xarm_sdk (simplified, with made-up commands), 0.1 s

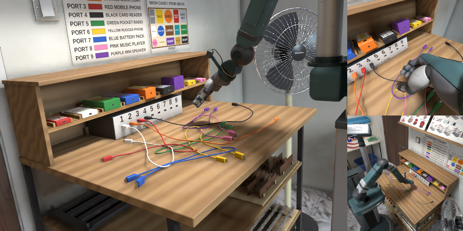R 46 622 877, -56 45 -70, 78 56 -27, 26, tips 15 27 124, 24 67 125, 6 67 125. Base. Camera -854 7 1117, 75 61 -25, 61 -79 -8
arm.set_servo_cartesian([46.0, 621.6, 877.2, -158.7, -41.6, 110.8])
arm.set_gripper_position(227)
arm.move_thumb(15.4, 26.6, 123.9)
arm.move_index(23.8, 67.0, 125.4)
arm.move_middle(6.5, 67.4, 125.1)
base.move(0.0, 0.0, 0.0)

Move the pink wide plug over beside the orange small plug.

arm.set_servo_cartesian([38.2, 594.7, 875.5, -169.8, -35.2, 129.7])
arm.set_gripper_position(228)
arm.move_thumb(15.6, 26.5, 123.9)
arm.move_index(23.8, 67.1, 125.4)
arm.move_middle(6.5, 67.5, 125.0)
base.move(0.2, 0.0, 0.0)
